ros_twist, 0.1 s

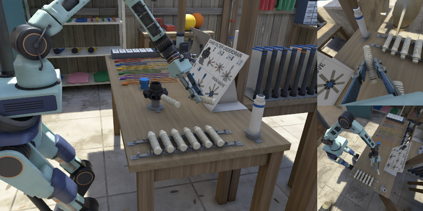R 650 -56 108, 40 -56 -73, -82 -58 0, 26. Base. Camera 160 -967 534, 29 86 -42, 95 -31 2

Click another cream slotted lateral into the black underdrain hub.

twist: {linear: {x: -0.035, y: 0.156, z: 0.025}, angular: {x: 0.10, y: 0.10, z: 0.71}}
gripper: {position: 0.000}
cmd_vel: {linear: {x: 0.000, y: 0.000}, angular: {z: 0.00}}
